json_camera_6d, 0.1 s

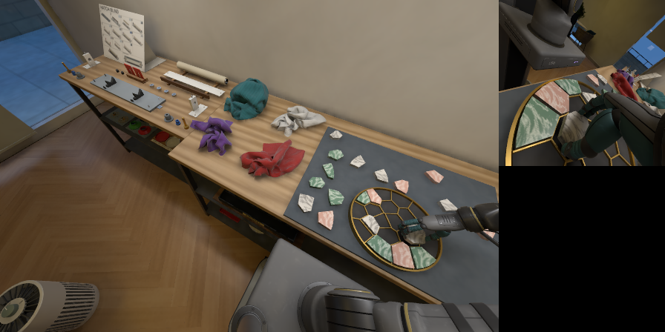R 508 211 559, -4 66 75, -95 -25 17, 53, tips 13 6 104, 17 70 106, 4 73 105. Base. Camera 635, 0 -57 -82
{"arm": {"position": [0.508, 0.211, 0.559], "rotation": [-0.298, 0.707, -0.642, -0.954, -0.246, 0.172], "gripper": 0.053, "thumb": [0.013, 0.006, 0.104], "index": [0.017, 0.070, 0.106], "middle": [0.004, 0.073, 0.105]}, "base": [0.000, 0.000, 0.000]}

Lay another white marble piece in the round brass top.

{"arm": {"position": [0.507, 0.213, 0.557], "rotation": [-0.285, 0.724, -0.628, -0.958, -0.239, 0.159], "gripper": 0.038, "thumb": [0.013, 0.016, 0.105], "index": [0.017, 0.063, 0.105], "middle": [0.004, 0.069, 0.105]}, "base": [0.000, 0.000, 0.000]}
